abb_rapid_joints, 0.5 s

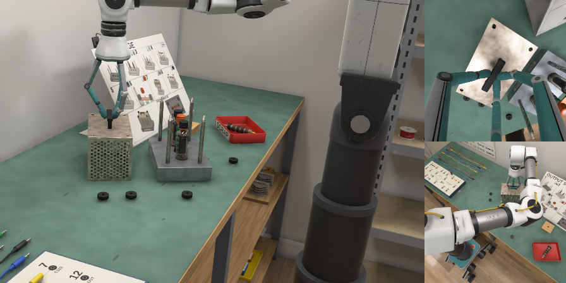R joints 62 34 -67 71 -114 88 2, 604 -174 144, 0 0 -100, -86 -51 0, 6, tips 0 -15 198, 5 5 197, -3 5 197. Torso joints 540. Base. Camera 8 906 560, 27 -89 -36, -94 -32 9
MoveAbsJ [61.7,33.9,-66.7,71.0,-114.2,88.3,1.7], vmax, fine, tool0;
g_MoveTo 6.5;
Set_thumb [0.0,-15.3,198.3];
Set_index [5.0,5.4,196.8];
Set_middle [-3.4,5.4,197.2];
Set_torso [540.4];
Set_base [0.0,0.0,0.0];

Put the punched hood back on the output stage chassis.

MoveAbsJ [66.0,35.2,-65.5,74.7,-111.6,94.2,3.5], vmax, fine, tool0;
g_MoveTo 26.8;
Set_thumb [0.0,12.6,186.9];
Set_index [-15.0,-15.6,184.8];
Set_middle [17.7,-17.7,183.2];
Set_base [0.1,0.0,0.0];
